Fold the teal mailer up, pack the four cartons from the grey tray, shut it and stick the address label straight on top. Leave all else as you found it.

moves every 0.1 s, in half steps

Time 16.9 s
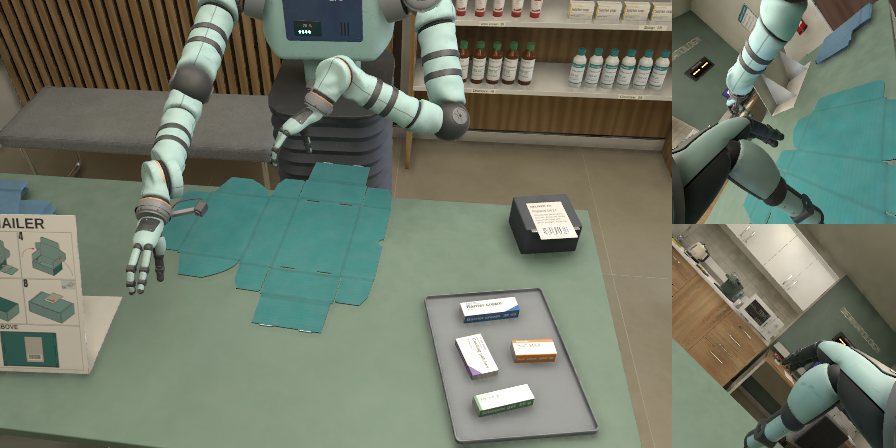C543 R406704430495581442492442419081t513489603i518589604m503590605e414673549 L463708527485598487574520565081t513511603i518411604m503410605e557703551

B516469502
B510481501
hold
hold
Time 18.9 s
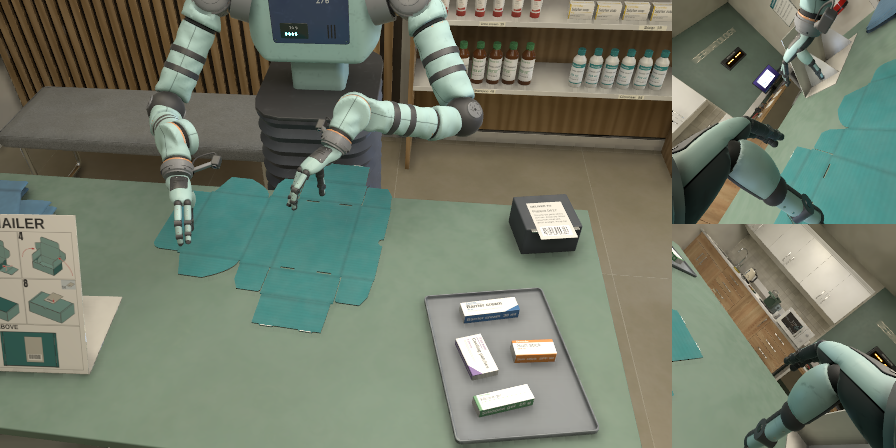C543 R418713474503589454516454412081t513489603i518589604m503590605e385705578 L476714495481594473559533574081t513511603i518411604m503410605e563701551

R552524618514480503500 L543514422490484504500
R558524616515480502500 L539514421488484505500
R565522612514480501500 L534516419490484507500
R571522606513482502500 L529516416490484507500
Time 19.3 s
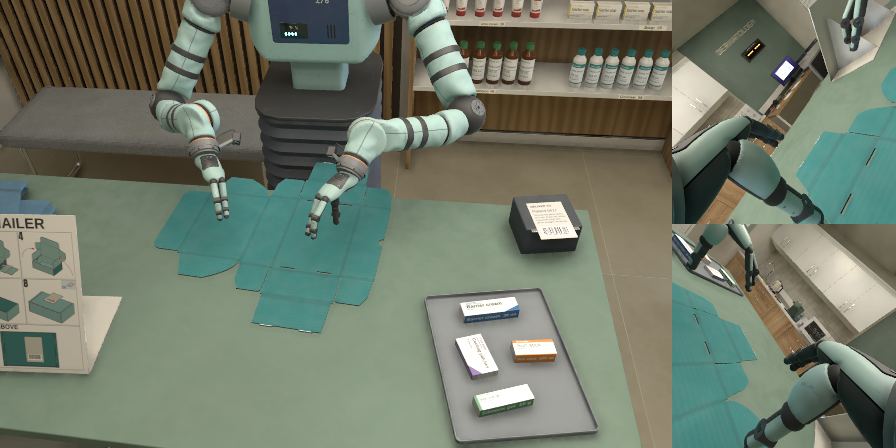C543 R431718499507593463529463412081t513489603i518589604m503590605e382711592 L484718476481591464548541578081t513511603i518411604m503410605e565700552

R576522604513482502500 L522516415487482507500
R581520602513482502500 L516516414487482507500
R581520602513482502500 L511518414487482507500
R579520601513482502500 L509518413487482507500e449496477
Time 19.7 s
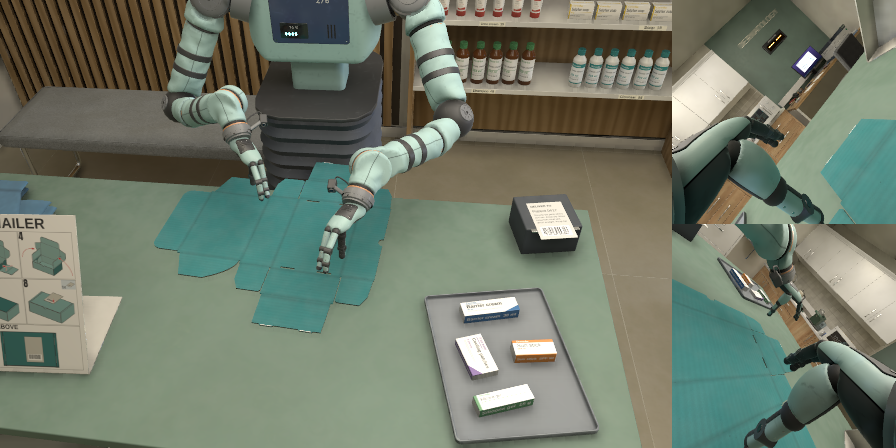C543 R448724521509596472541471413081t513489603i518589604m503590605e387717602 L488722456482587454536550579081t513511603i518411604m503410605e557701549

R582520601511482503500 L506516413488482508500
R582520601511482503500 L505520420488482508500
R582520601514482503500 L503532435488484505500
R577528592513484502500 L500540459493490504500
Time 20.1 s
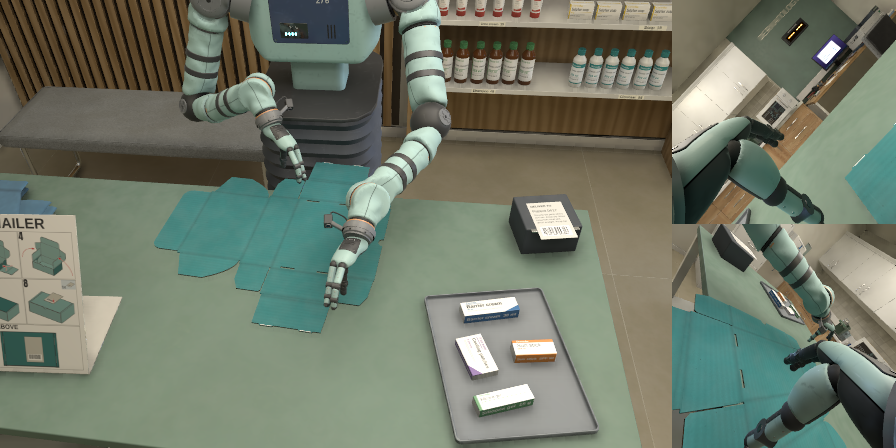C543 R465729543510598481552479417081t513489603i518589604m503590605e396722611 L490729439483582446524557579081t513511603i518411604m503410605e544699544

R563542575510488502500 L496544484
R543550550506490500500 L496540501
R520550522503494500500 L496528504
R505542506 L497518503
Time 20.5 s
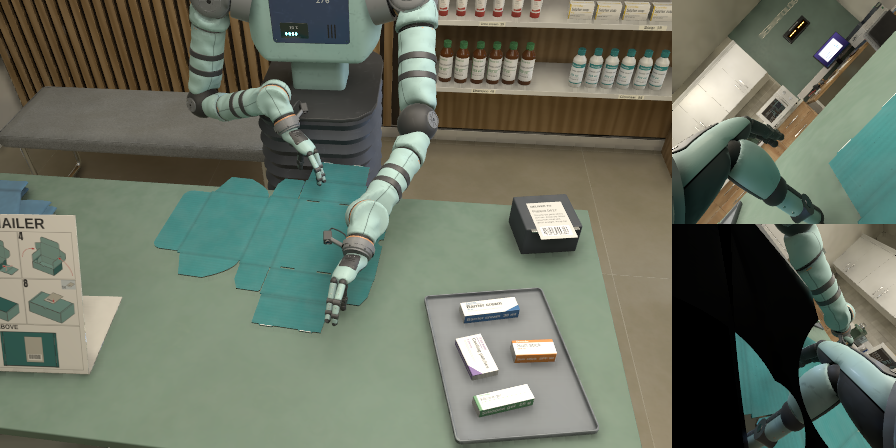C543 R473740552509598485557483420081t513489603i518589604m503590605e399723617 L489737438483582445523558579081t513511603i518411604m503410605e536700544

R499530501e485496498 L497514503
R499518501 L500510503
hold
hold
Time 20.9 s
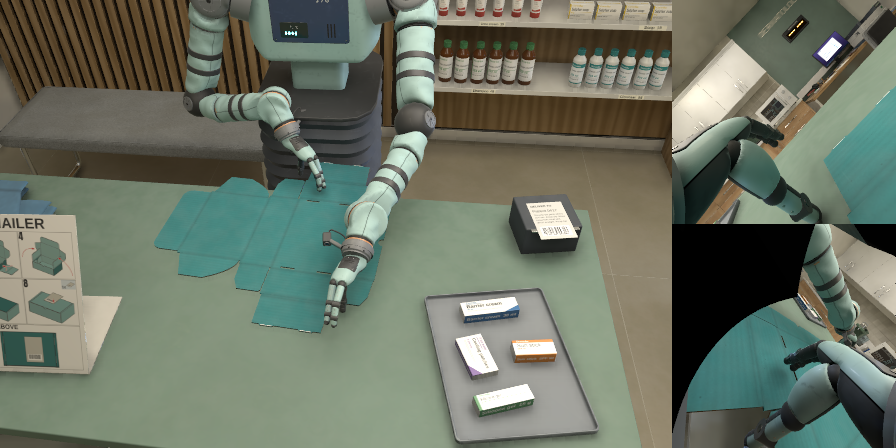C543 R473743552510598485557482420081t513489603i518589604m503590605e397723617 L489738439484582445523557579081t512509604i518411604m503410605e535700544

hold
R501498499
Lt502503499
R502500496
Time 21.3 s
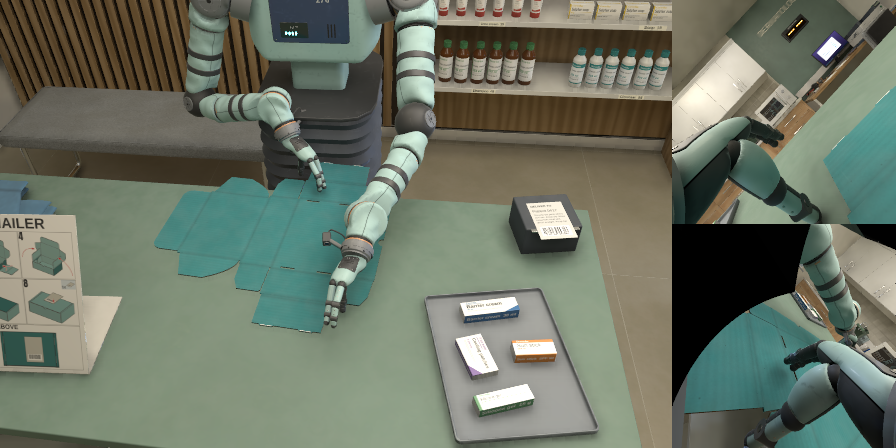C543 R473744552510598485557482420081t513489603i518589604m503590605e397723617 L489738438484583446523557579081t512509604i518411604m503410605e535699544

R500500494
L501506499497500500500t503504499
hold
L501506501
Lt503504498
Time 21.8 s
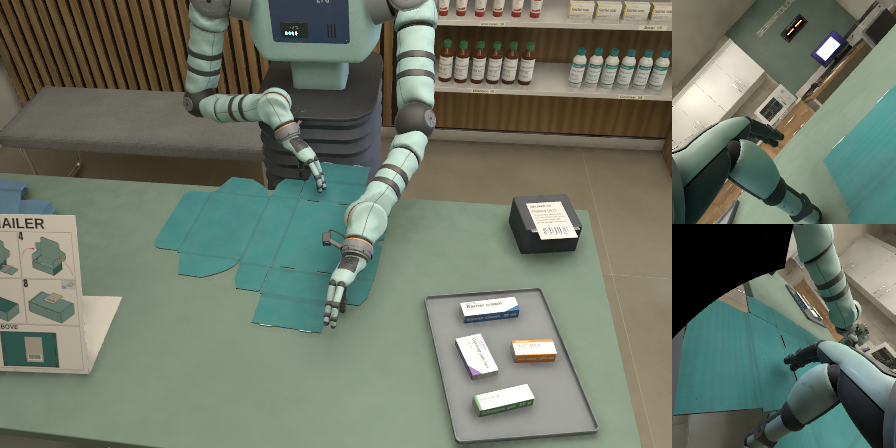C543 R473744551510598485557482420081t513489603i518589604m503590605e397723617 L489738438484583446524556579081t512509604i518411604m503410605e535699543

R503496494 L500504506
R503496489500502500500 L498502513
R508496485 L494500517499502501500t501506498
R509496483500502500500 L491500519t504506498
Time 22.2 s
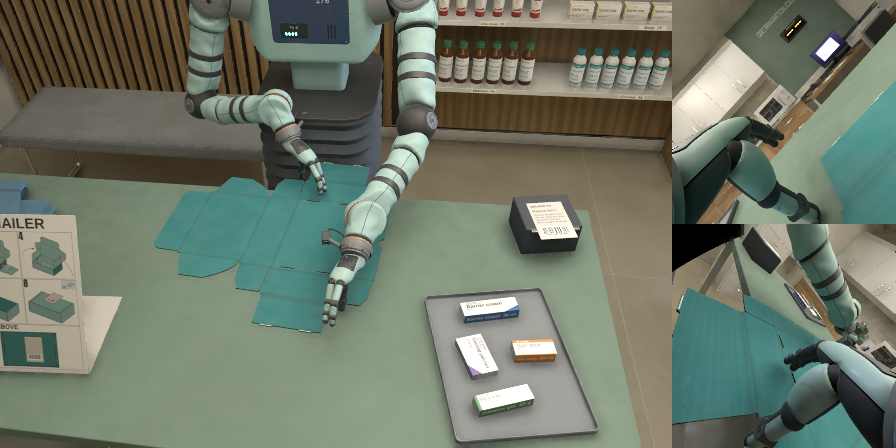C543 R474744549510598486556483419081t513489603i518589604m503590605e398723615 L488739440484583446524556579081t512508603i518411604m503410605e536701545

R499496487 L498500518500500500500t505506498
R483498491 L508500514t505506497
R467498487 L522500512500498500500t501506497
R453498484 L534500510501494499500t502506497
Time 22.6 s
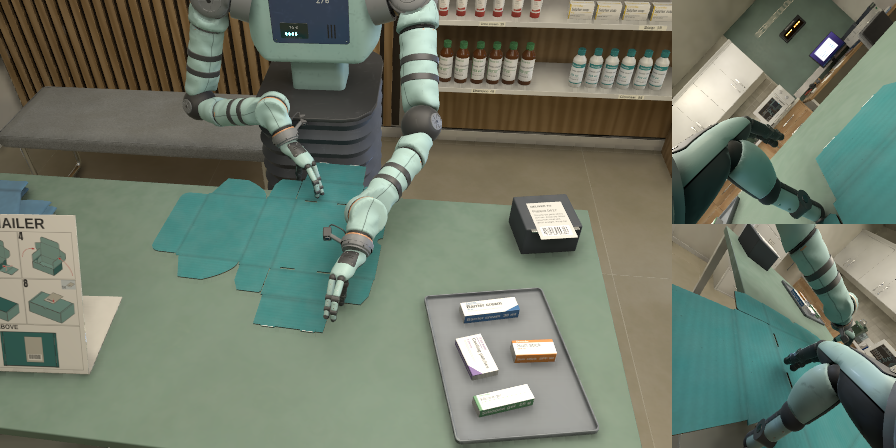C543 R471744546510599486556483419081t513488603i518589604m503590605e396723613 L490739443484583447524556580081t516510602i518411604m503410605e540703547

R436498475500502500500 L545500513504492499500
R422498466500508500500t499502501 L553502519506492500500t499504498e545508516
R415498458500518500500t499503501 L553502525506492500500e547510519
R416498453499528501500t499504501 L553502530506492497500t496503499
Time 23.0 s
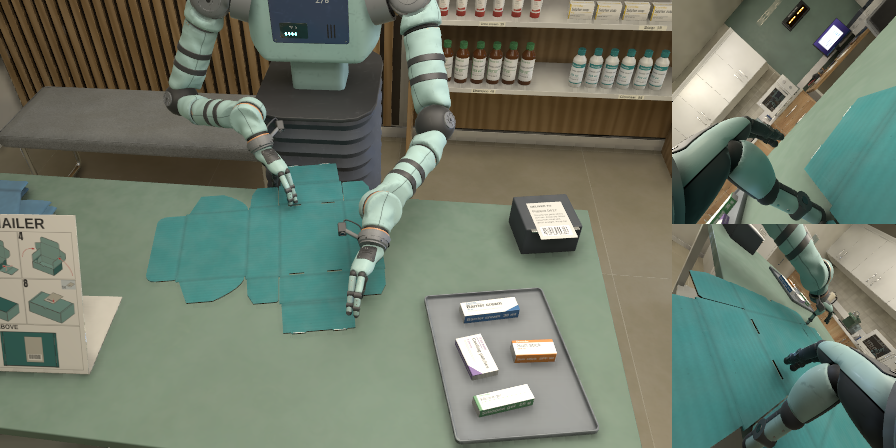C543 R454744538509599485550483415081t513487603i518589604m503590605e385718613 L500739446488585449519552583081t515512601i518411604m503410605e548705550

R416498447499532501500t499504501 L551502535507492499500t501503499
R417498443499532501500 L547502539507492499500t501502500
R423498440497530500500t498503501 L541502541509494498500t501502500
R428498436497528500500 L536502545510496499500
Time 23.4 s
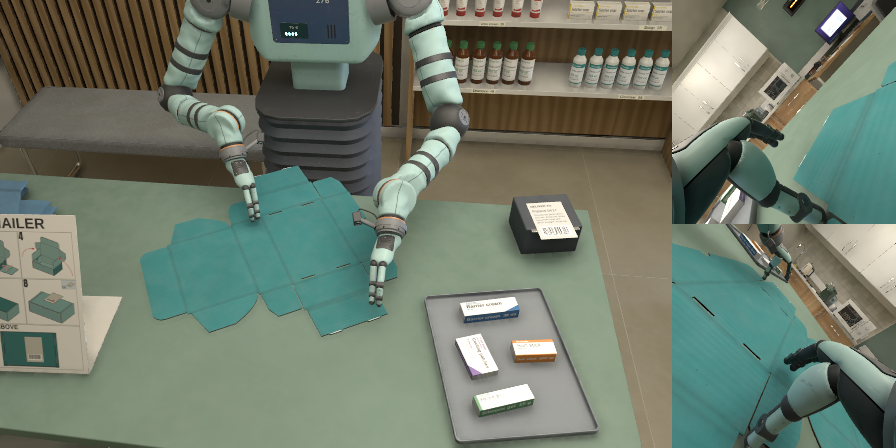C543 R436743525505598483528482406081t513489603i518589604m503590605e382716612 L510740454492588454516547587081t516512602i518411604m503410605e558708557

R432496435494526500500t499503501e494492476 L532504549510498499500t497502499
R436494434489524500500e495494477 L528504553510500499500t500502499
R443494433486522499500e501496475 L520504557511502498500t498501499
R449494430486518499500e505498470 L515504560511502498500t498501500
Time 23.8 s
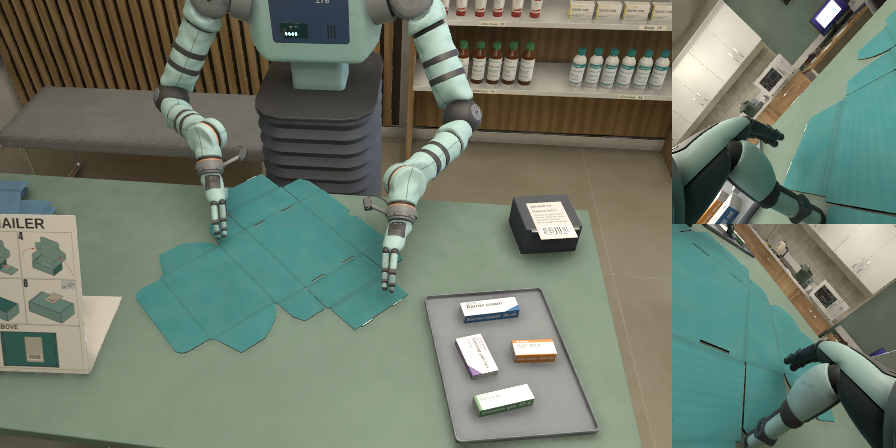C543 R423743512503598478512478403081t513490603i518589604m503590605e381715606 L516740464493591460515541590081t514512602i518411604m503410605e566709565

R455494427484516501500t500502501e510498466 L509502560511504498500t502501500
R460496428484514501500 L505502561511506498500t502500500
R468496426484512501500 L497502565511508498500t502499500
R475494425483510502500t500504501 L492502565511508498500e526498528
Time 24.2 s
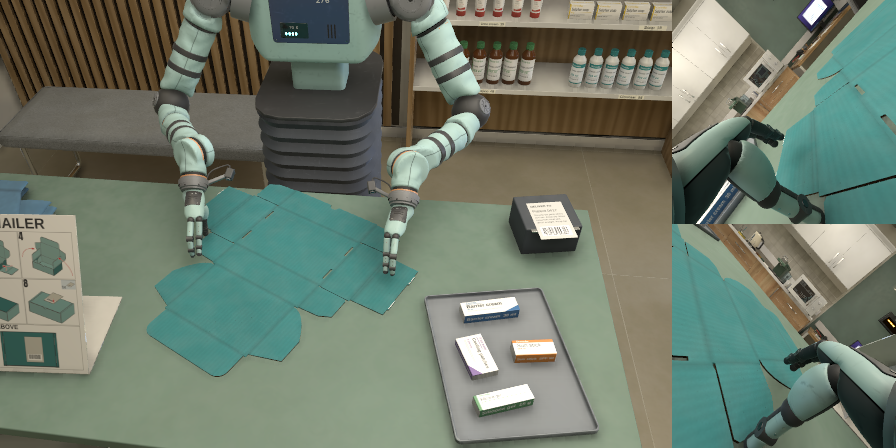C543 R413742495500595469501469405081t512488603i518589604m503590605e383714597 L518741477493594468519533592081t514512602i518411604m503410605e572710572

R480494426482508501500t500505502 L485502566511510498500t502499501e522498524
R486494426483508499500t500505502 L479502566511512498500t501499501e516500523
R493496433484506501500 L475502558509512498500t500500501e511502517
R498496445486504502500t501505502 L475502550507510499500t497500500
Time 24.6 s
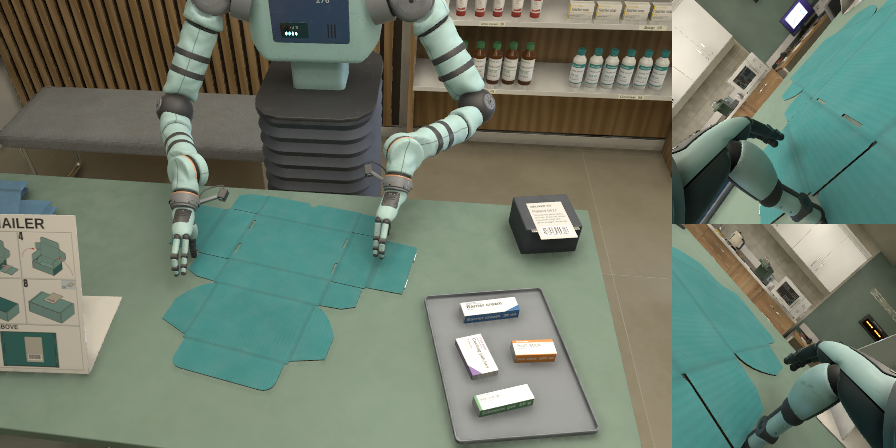C543 R409740477498590457495457410081t512489603i518589604m503590605e388712587 L514742493493597476528525593081t515510603i518411604m503410605e576710577

R502498458490502501500 L479502539507510499500t499500499
R504500469493500501500 L483500529504508499500t503501499
R501496480493500501500t502504501 L492494518503504500500t502501499
R495488491 L501486510503500500500t499501500
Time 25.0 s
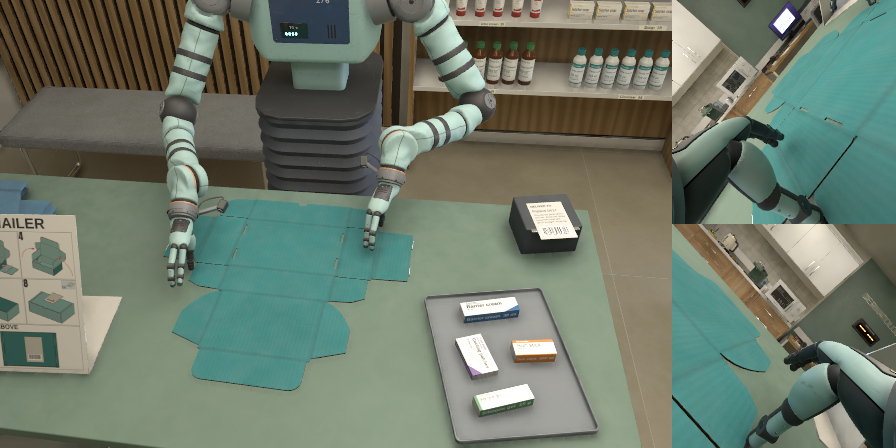C543 R409739469497588453495453412081t512491604i518589604m503590605e391711581 L510743500493598480533521592081t514511602i518411604m503410605e577711579

R492474494 L508476509t500500501
R486462494497502500500t500498500 L512464513501498499500t498500501
R487454495t499497499 L512456510501498499500t501500501
R493452498497502500500 L510454507t500499500
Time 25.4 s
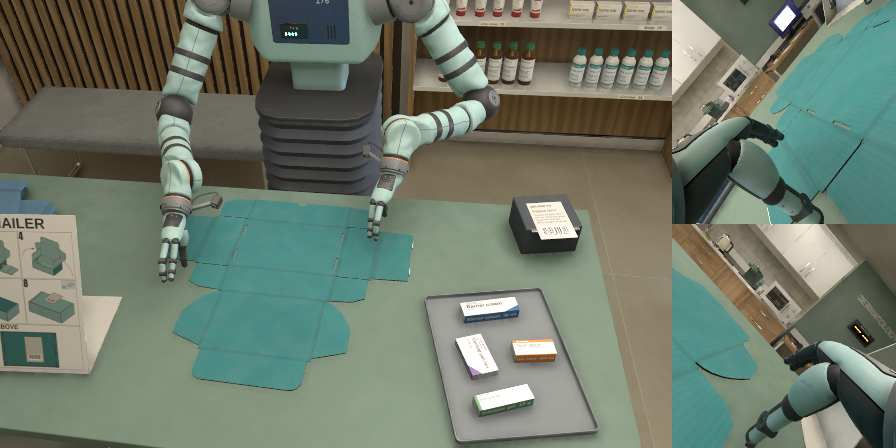C543 R407732467496587452494452413081t513492604i518589604m503590605e389709580 L513736502494598481532520593081t513511603i518411604m503410605e579709579

R497466500t500498499 L504466504
Rt500499500
L500496500t500501500
hold
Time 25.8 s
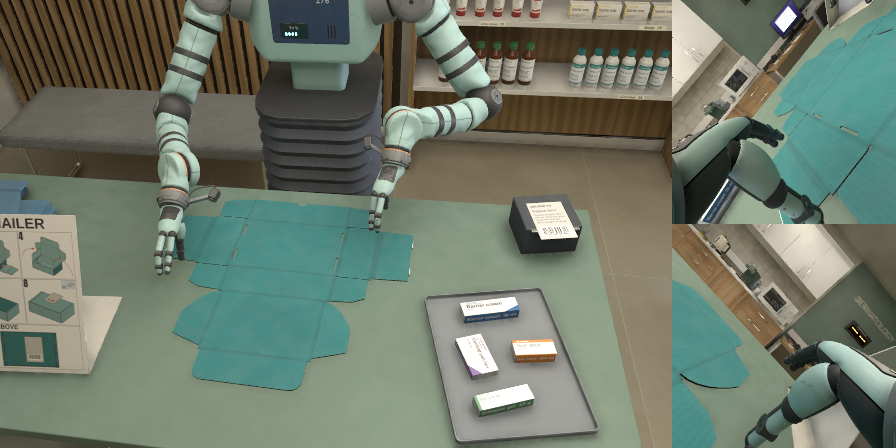C543 R406729467496587451493451413081t513490603i518589604m503590605e388708579 L513732502494598481532520593081t513510603i518411604m503410605e580708578

R500496503
hold
hold
R498496504
hold
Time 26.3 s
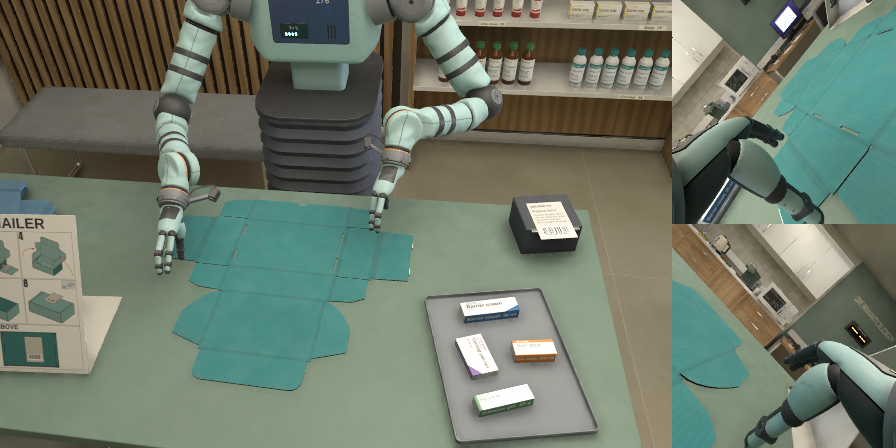C543 R406728467496587451493451413081t513490603i518589604m503590605e388708580 L513732502494598481532520593081t513511603i518411604m503410605e580708578

R498496504
hold
hold
B500501499
B501506493
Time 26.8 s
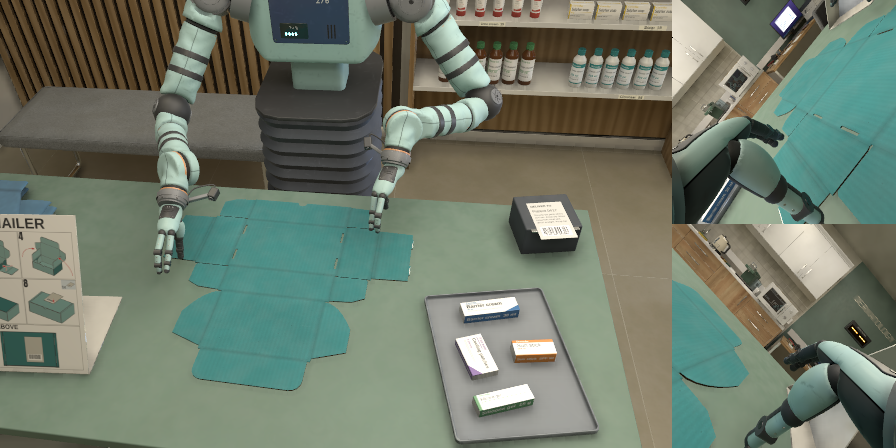C543 R406728467496587451493451413081t513490603i518589604m503590605e388708580 L513732502494598481532520593081t513511603i518411604m503410605e580708578

B502514485
B502515484
B501508492
hold
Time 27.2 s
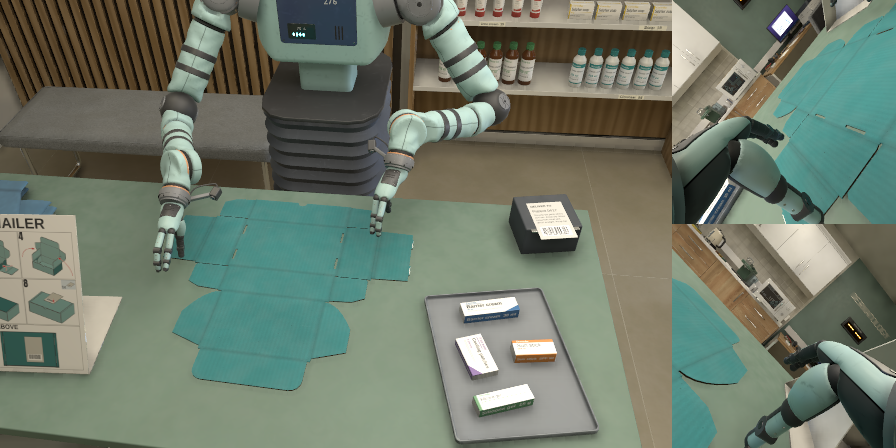C543 R406728468494587451490451413081t513490603i518589604m503590605e391708582 L515732499493598482535520591081t513511603i518411604m503410605e583708573

hold
hold
hold
hold
